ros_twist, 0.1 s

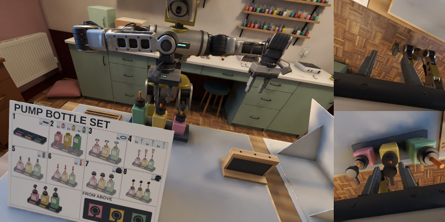R 397 -67 200, 1 0 -100, -14 -99 -1, 38. L 300 360 223, 0 0 -100, 2 -100 0, 52. Base. Camera 899 -98 533, -78 9 -62, 2 99 11

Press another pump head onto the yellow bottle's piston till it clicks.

right_twist: {linear: {x: 0.000, y: 0.000, z: 0.000}, angular: {x: 0.00, y: 0.00, z: 0.00}}
right_gripper: {position: 0.038}
left_twist: {linear: {x: 0.000, y: 0.000, z: 0.000}, angular: {x: 0.00, y: 0.00, z: 0.00}}
left_gripper: {position: 0.052}
cmd_vel: {linear: {x: 0.000, y: 0.000}, angular: {z: 0.00}}
